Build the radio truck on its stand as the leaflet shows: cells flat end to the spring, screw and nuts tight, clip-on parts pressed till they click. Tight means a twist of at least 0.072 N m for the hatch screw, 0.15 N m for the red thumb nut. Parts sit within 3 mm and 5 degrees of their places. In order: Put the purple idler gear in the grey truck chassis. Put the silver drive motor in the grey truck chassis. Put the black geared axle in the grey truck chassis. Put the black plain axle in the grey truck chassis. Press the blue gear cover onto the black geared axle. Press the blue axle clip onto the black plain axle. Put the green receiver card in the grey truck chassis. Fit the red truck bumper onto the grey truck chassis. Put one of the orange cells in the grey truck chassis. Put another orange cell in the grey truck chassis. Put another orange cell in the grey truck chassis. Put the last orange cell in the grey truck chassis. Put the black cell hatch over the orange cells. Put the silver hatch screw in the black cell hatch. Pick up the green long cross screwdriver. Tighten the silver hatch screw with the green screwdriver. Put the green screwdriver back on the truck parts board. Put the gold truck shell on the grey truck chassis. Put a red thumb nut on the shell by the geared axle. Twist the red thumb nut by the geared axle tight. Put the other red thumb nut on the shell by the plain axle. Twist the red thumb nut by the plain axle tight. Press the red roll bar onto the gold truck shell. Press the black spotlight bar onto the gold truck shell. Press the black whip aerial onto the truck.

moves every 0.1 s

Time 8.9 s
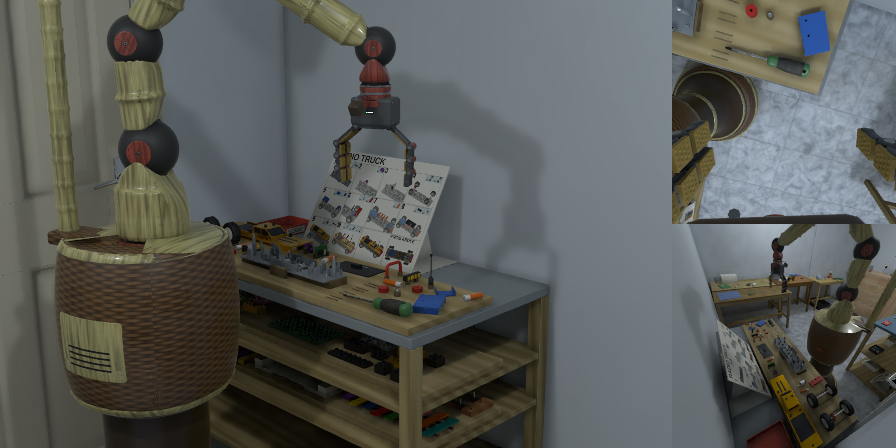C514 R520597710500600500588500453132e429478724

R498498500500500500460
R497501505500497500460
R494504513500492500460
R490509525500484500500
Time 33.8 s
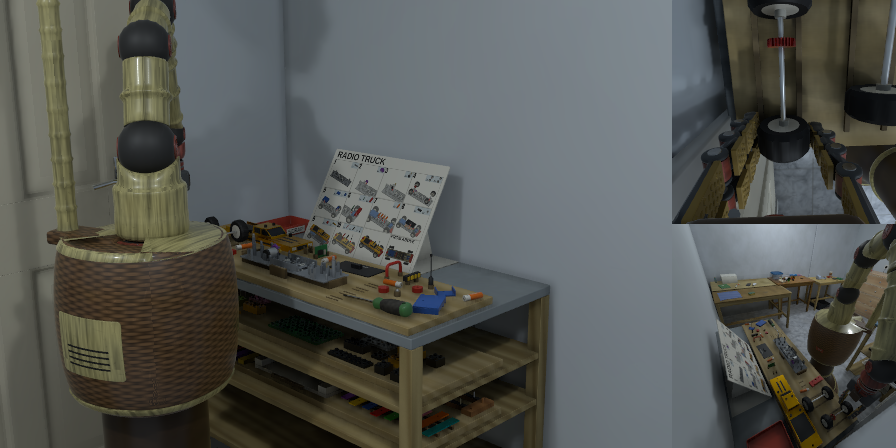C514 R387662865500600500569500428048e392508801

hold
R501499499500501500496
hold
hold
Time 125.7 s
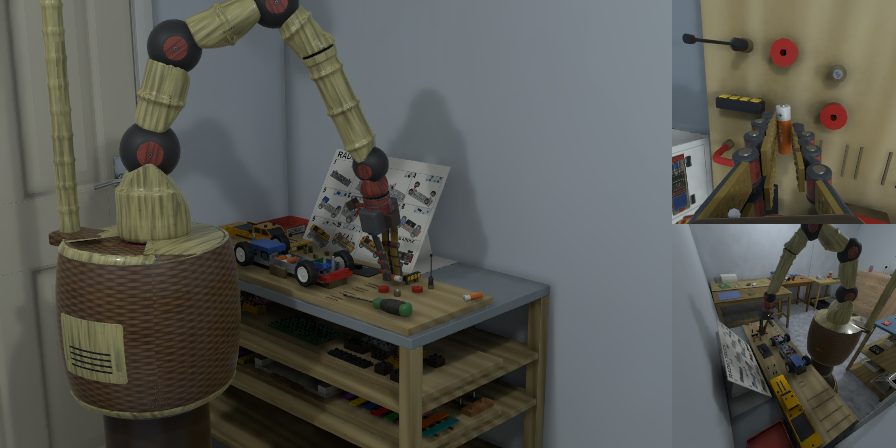C514 R531662767517596520438526426013e466505742

R485460506500490500500
R474463512499481501500
R463472517498474502500
R458483521497469502500
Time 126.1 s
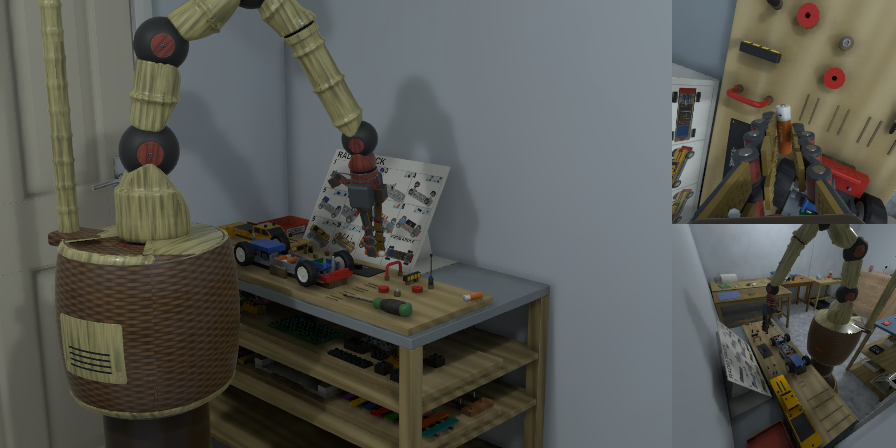C514 R519647773510597522461524411013e455495742

R456491522497468502500
R455496522498467502500
R455496521498467501500
R455495520498467500500
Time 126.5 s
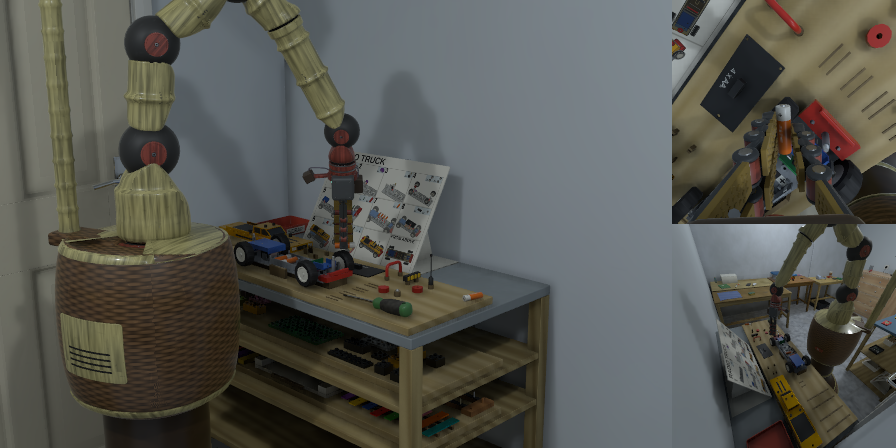C514 R504645781501598521500521402013e447491746

R455495520498467500500
R455497521498467500500
R456499521498467500500
R458507520498469500500
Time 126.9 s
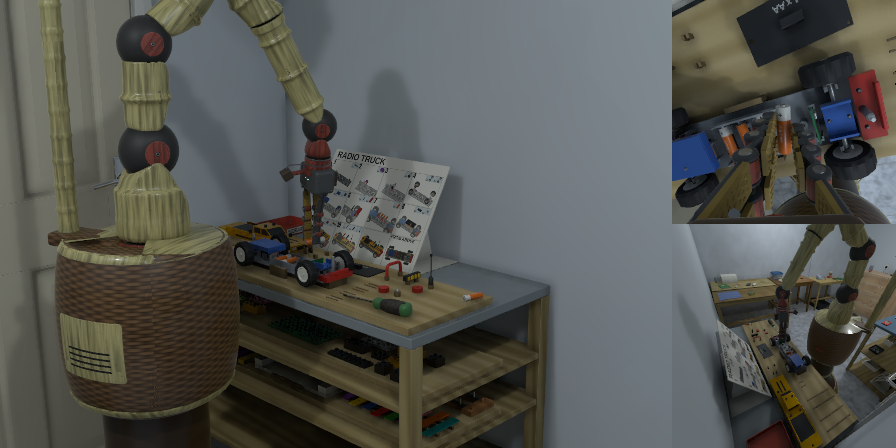C514 R484645790493599514549516414013e439489751

R462515518498472500500
R473522512499481500500
R486521506500491500500
R496513500501497500500
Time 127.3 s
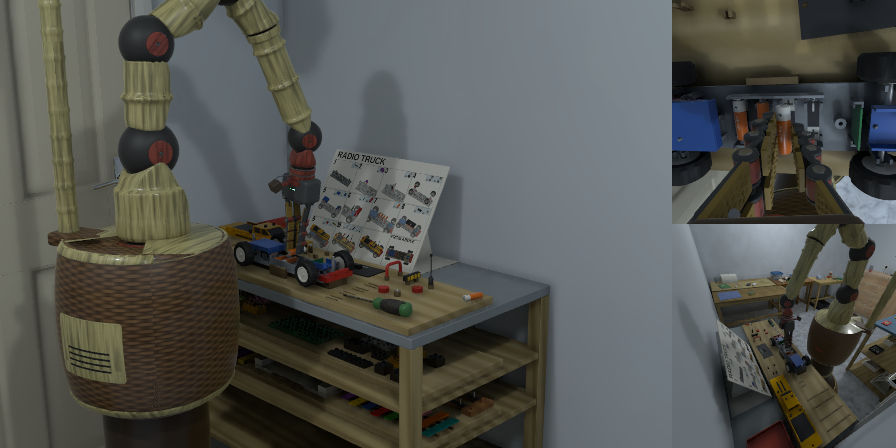C514 R474653795490599510568514428013e439493758

hold
hold
hold
R498504499
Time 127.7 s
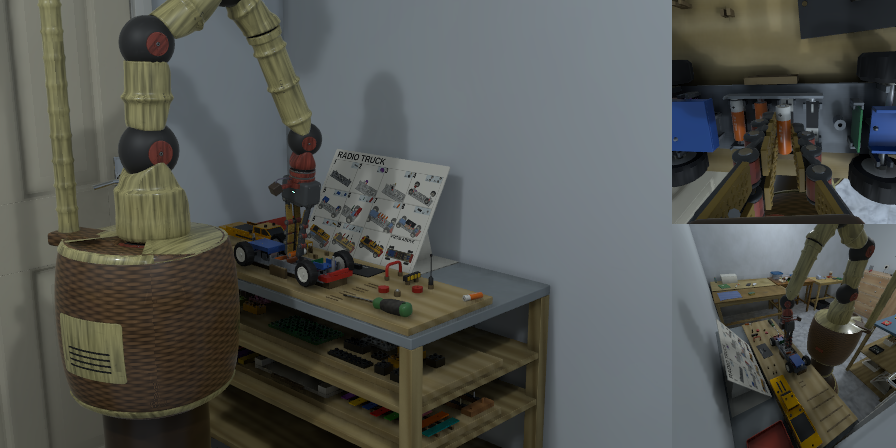C514 R475654795490599511568515428013e440494758

R498509499
R498511499
R499509499
R500507499
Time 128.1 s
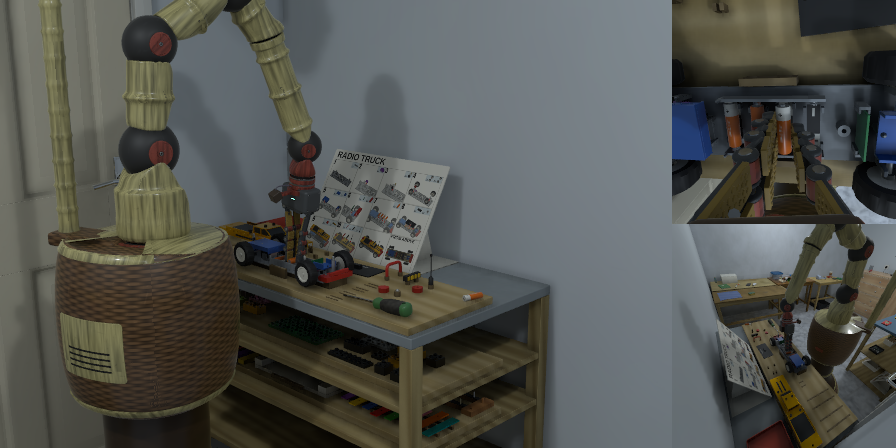C514 R474658795490599511568515428013e442496760

R500506499
R499504499
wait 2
R499499499500500500510
R499499499500500500504
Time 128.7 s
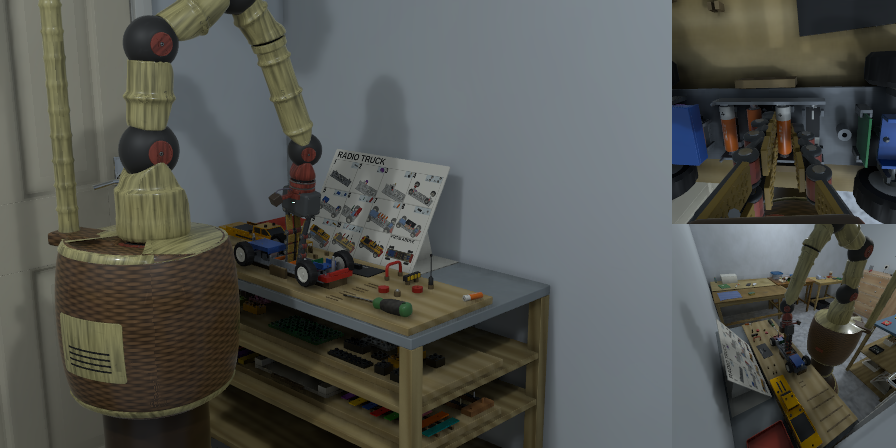C514 R475660795490599511568515428013e443498760

hold
hold
hold
hold
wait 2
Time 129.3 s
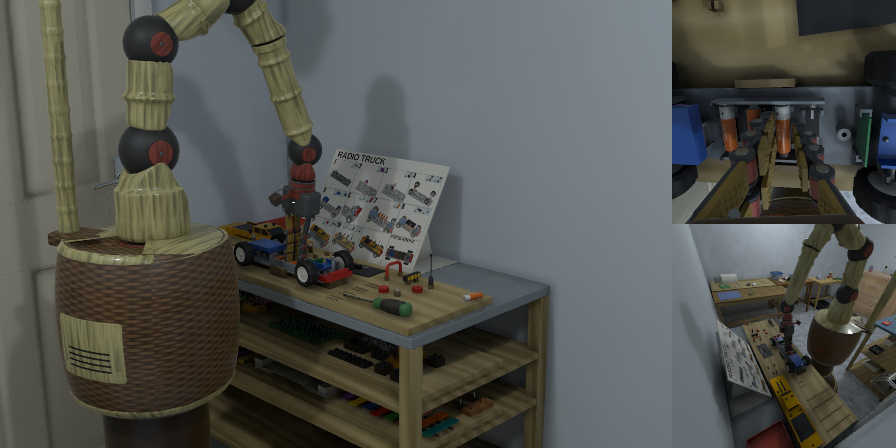C514 R475660794490599511568515428017e443498760

R500491499
R501481498
R504468496
R509462493500501500505
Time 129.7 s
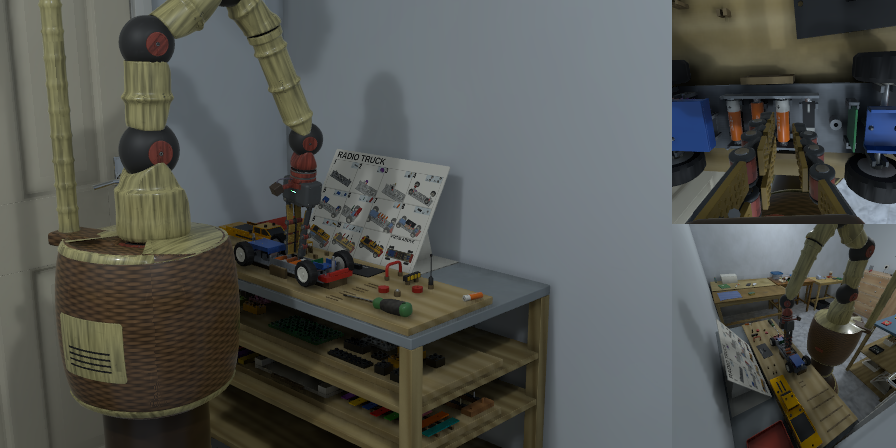C514 R475654794490599511568515428017e440493757

R523464488499502500500
R536472481498503499500
R546484476498503499500
R550493473498503499500
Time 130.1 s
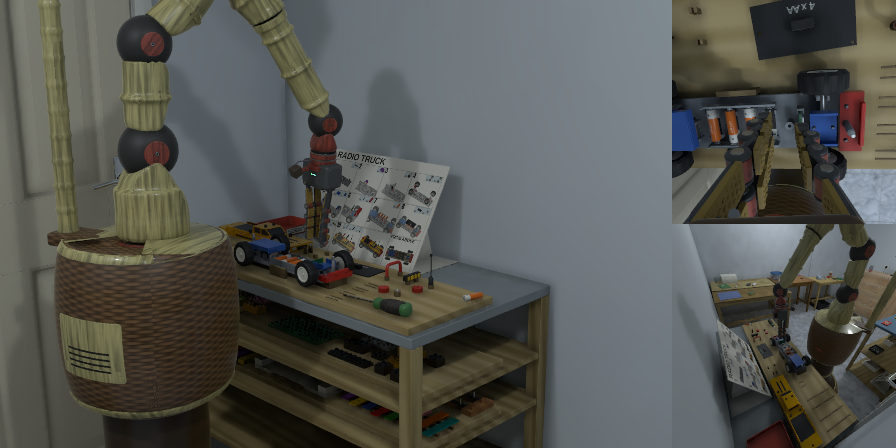C514 R488642787492599510565513425022e439489751

R551498472498504499500
R550499472498504498500
R550499473498504498500
R549499473497504498500
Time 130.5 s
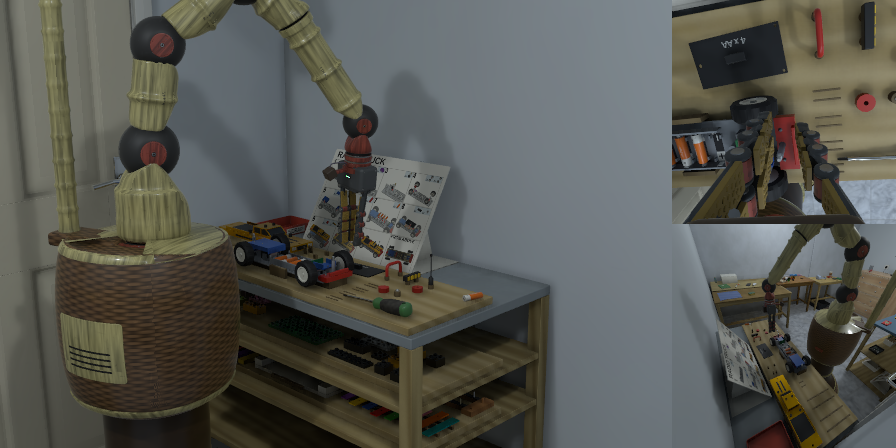C514 R509642776493599509561511422022e450493747

R550499473497504498500
R550499474497504497500
R550499473498503497500
R549499473498503498500
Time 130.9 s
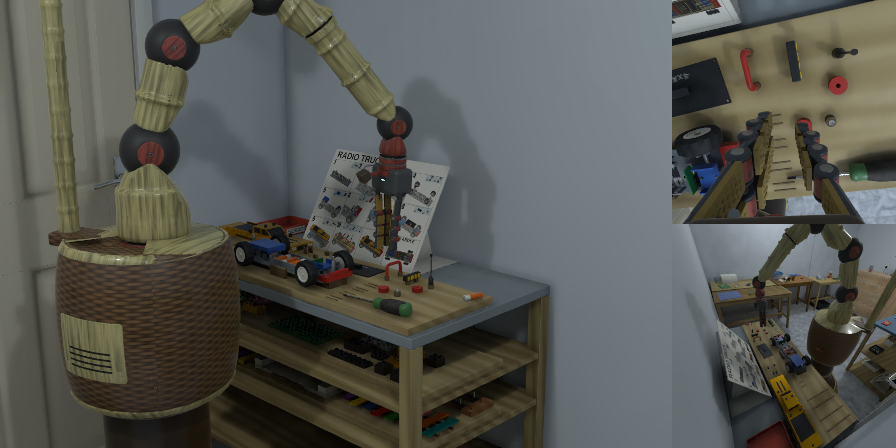C514 R533642764496600506557508418022e461498744

R550499473498504498500
R549499473497504498500
R549499473497504497500
R549499473498504497500
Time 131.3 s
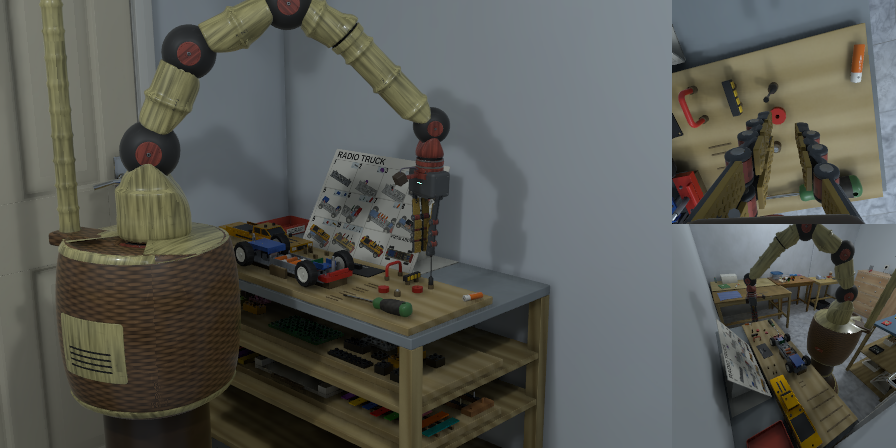C514 R551642754497600503553504415022e473505740

R549501473498504498500
R548505474498504498500
R543515477498503498500
R535526481498503498500
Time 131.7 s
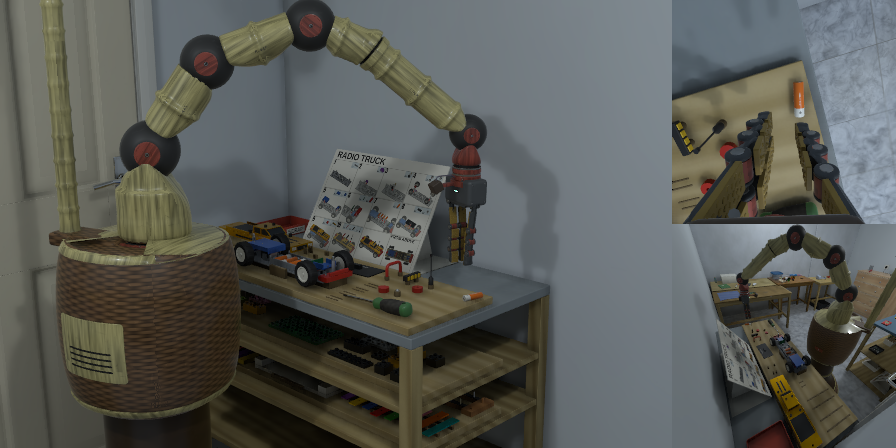C514 R573647742498600501548502413022e485516736

R521530488
R509527495
R501515499
hold
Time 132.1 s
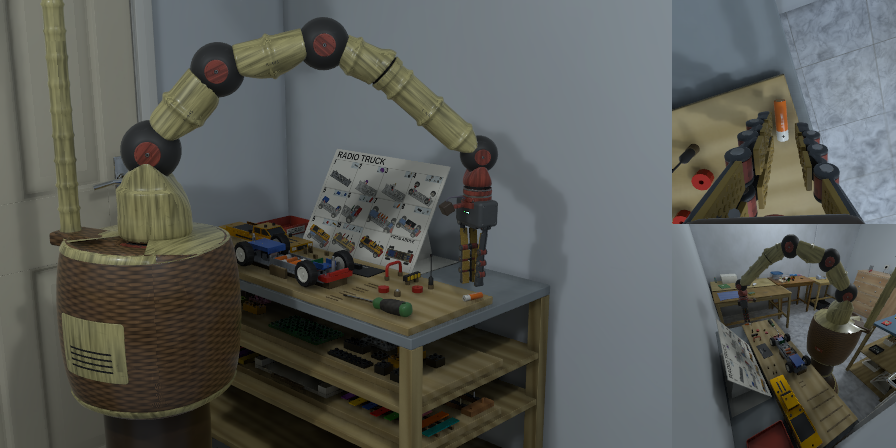C514 R577657740499600500547501412022e491526735

hold
hold
R499505500500499499500
R498510501500498500500
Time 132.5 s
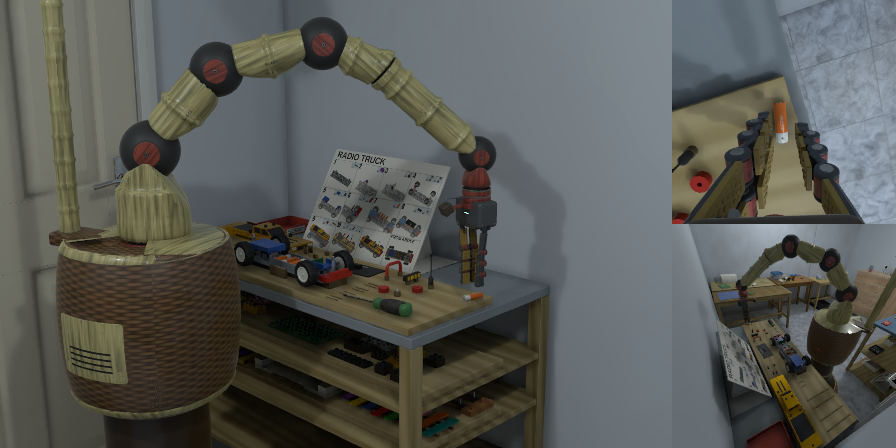C514 R577658740500600500548500412022e491526735

R497515501500497500500
R498514501
R498513501500499500500
R498509501500499500500
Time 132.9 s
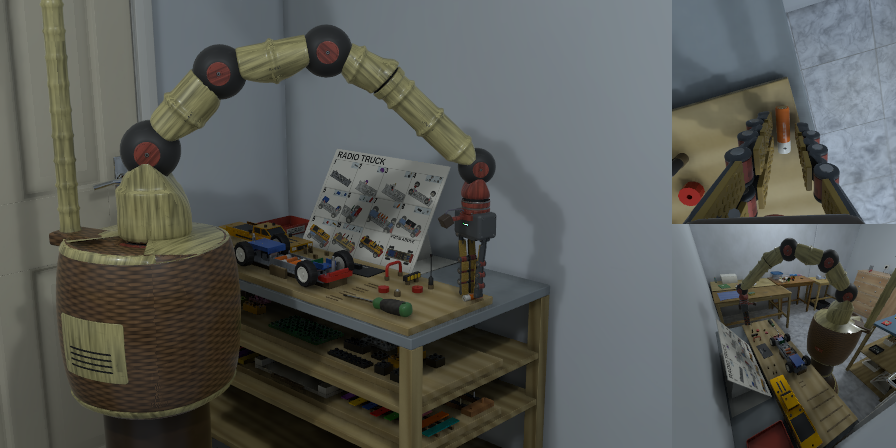C514 R577664741500600500550500414022e493530735

R499504500
hold
R499498499
R498498499500500499478
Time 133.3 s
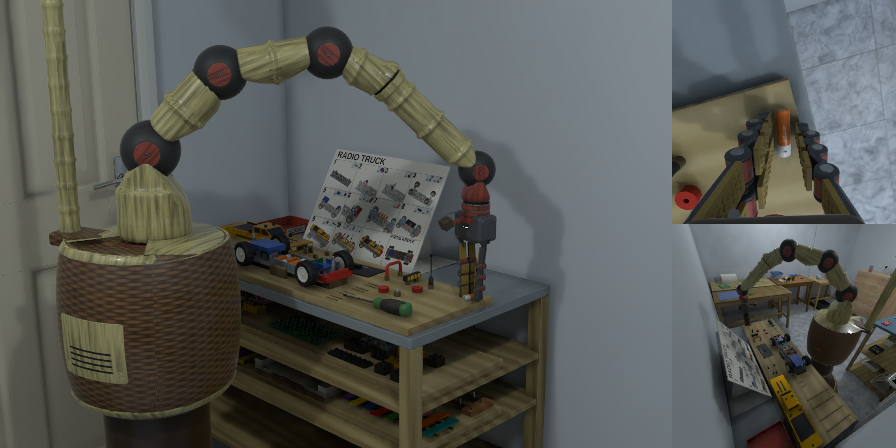C514 R577665741500600500551500414022e494531736

hold
R499498500500500500500
hold
hold
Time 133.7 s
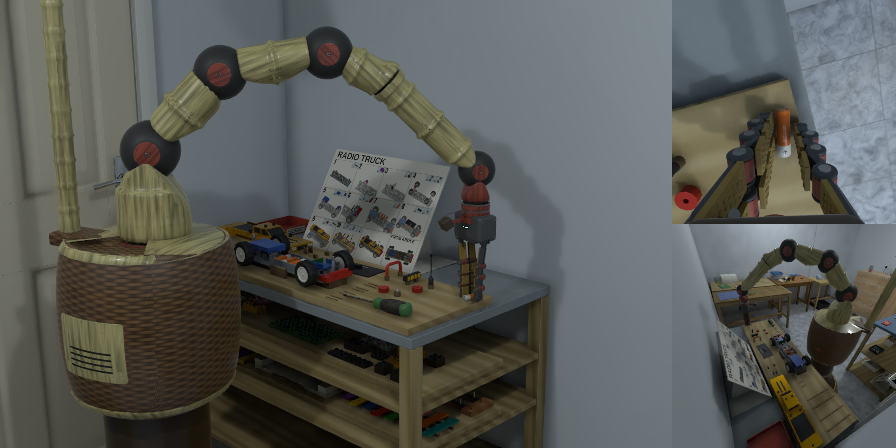C514 R577665741500600500551500414020e494531736

hold
hold
hold
hold
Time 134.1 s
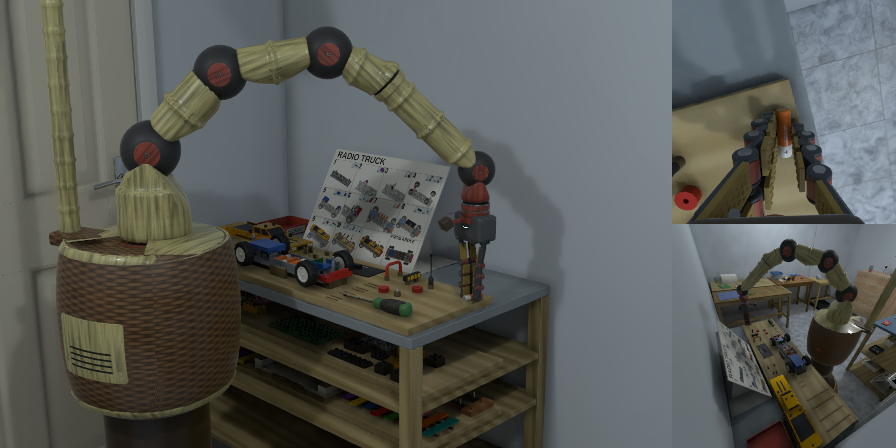C514 R577665741500600500551500414013e494531736

hold
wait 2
R498487500
R497475500
R492459503
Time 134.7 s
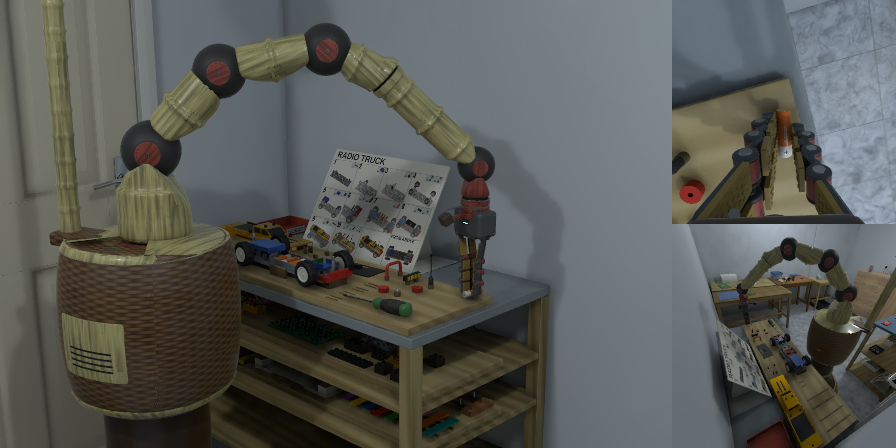C514 R577661741500600500551500414013e492528736

R483453507500499500500
R472456514501498500500
R460468519501497502500
R451482523501497502500
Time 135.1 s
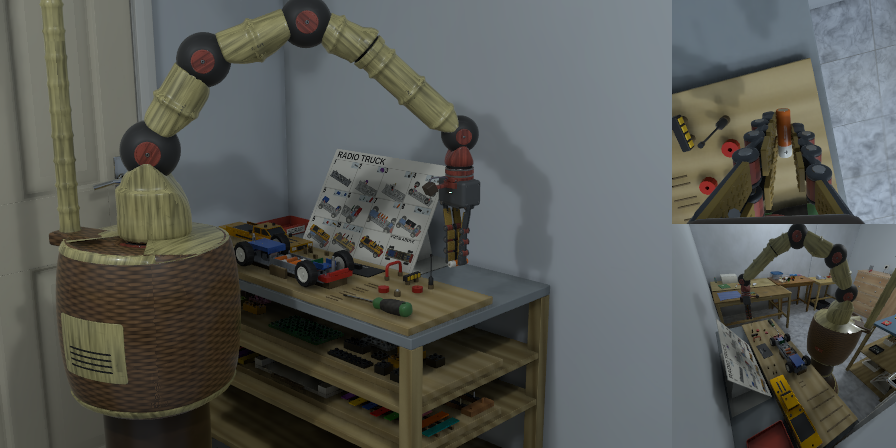C514 R568646745501600501552500415013e481513737

R448491526501497502500
R446496526501497502500
R447496526502496502500
R447496525502496502500
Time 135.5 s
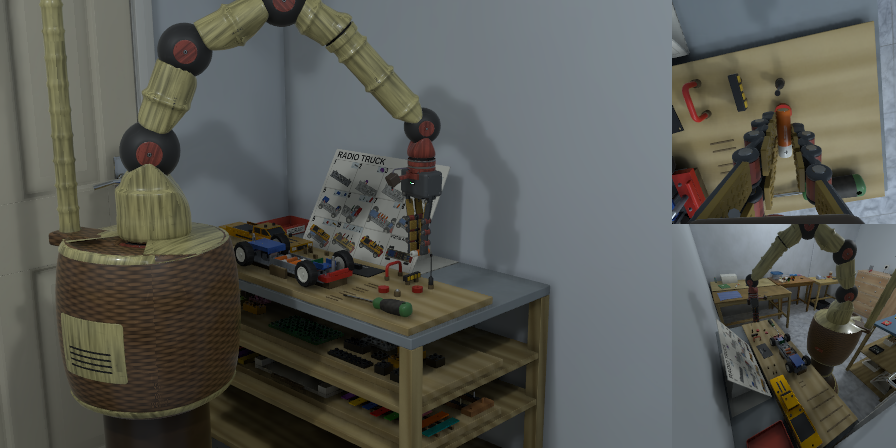C514 R545643757499600502557502418013e468503742

R446496525502497502500
R446496526501497502500
R447497526501496501500
R447497526502496501500
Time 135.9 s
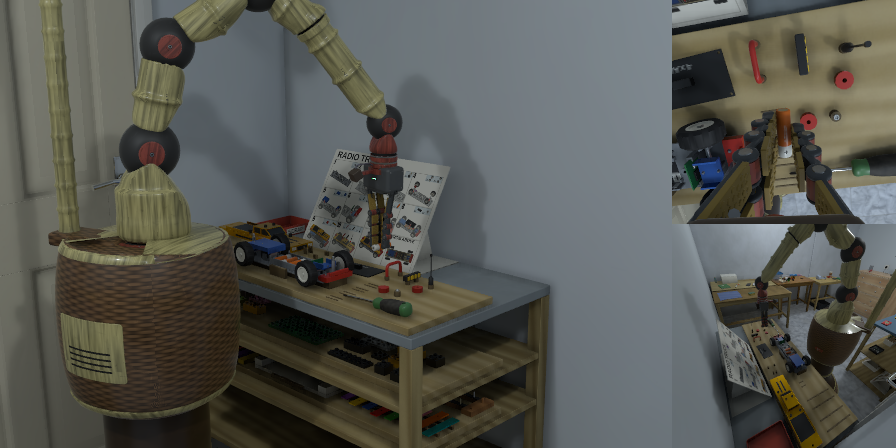C514 R526642766498600503560504420013e456496746

R446497526502496502500
R447496526502497502500
R447497525502497502500
R447498526502497502500
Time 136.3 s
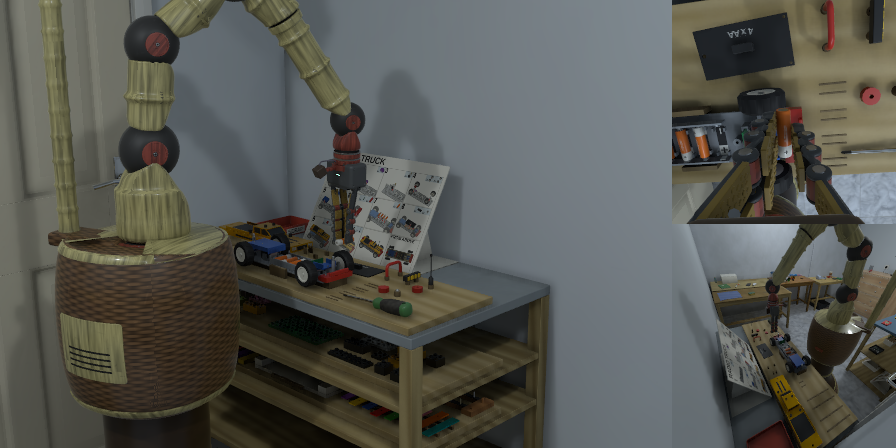C514 R505641777497600505564506423013e444490749

R447501525501496502500
R452512523501496502500
R459524520502497502500
R474530513
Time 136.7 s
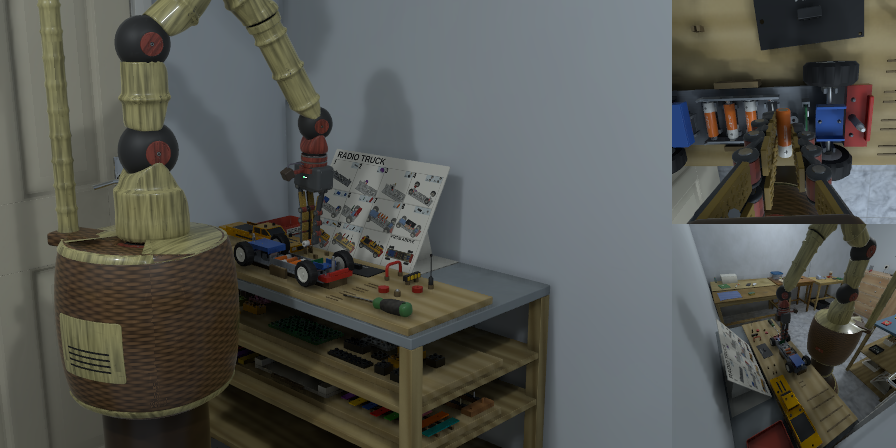C514 R482646788495600505568508427013e437490753

R488528506
R497517501
hold
hold
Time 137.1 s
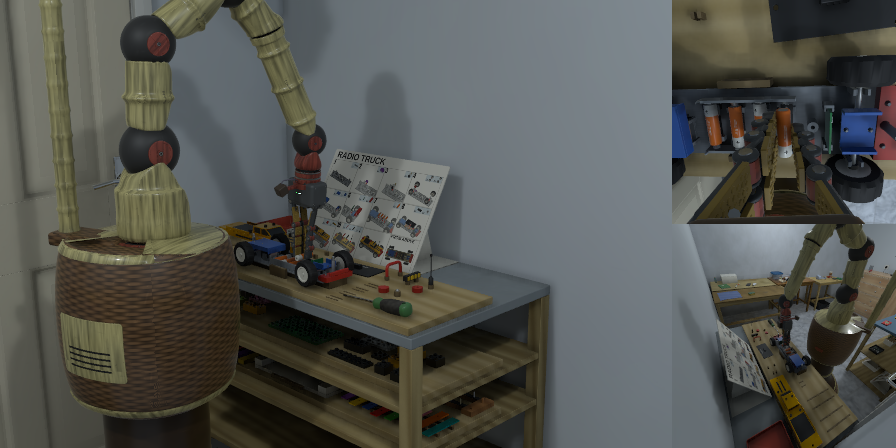C514 R480654790494600507568509427013e441494757

hold
R499504499
R499509499
R499511499
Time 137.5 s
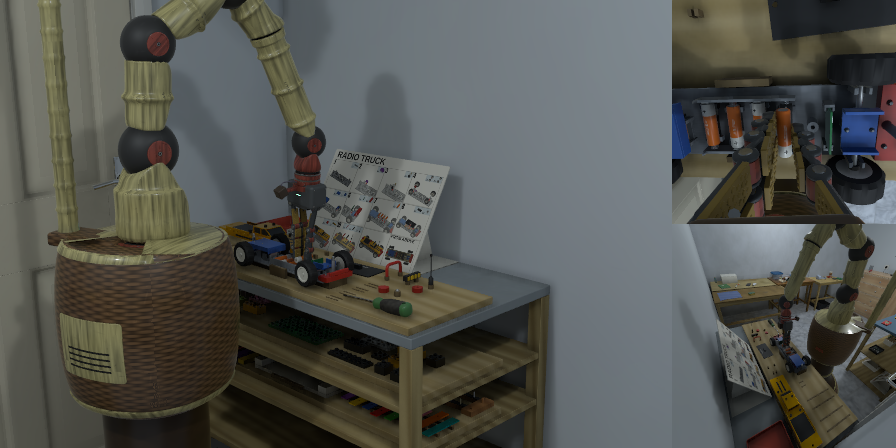C514 R479656790494600506568509427013e442495758

R500508499
R499506499
R499506499
hold
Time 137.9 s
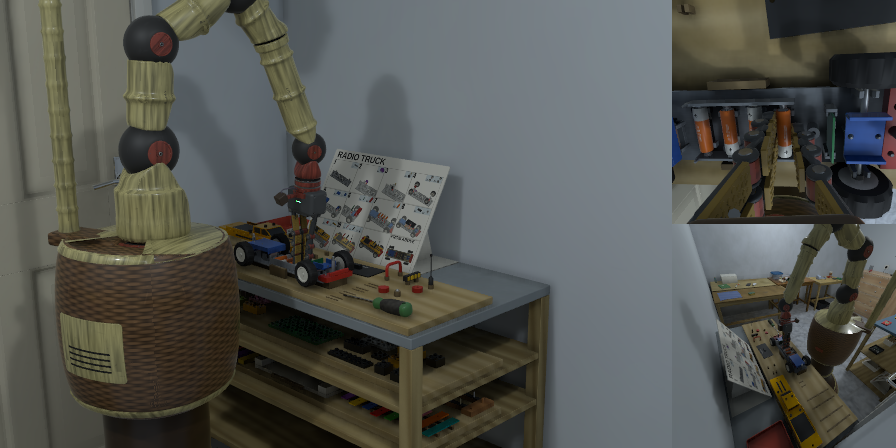C514 R479660790494600507568509427013e444497759

hold
hold
hold
R499500499500500500510
R499500499500500500504
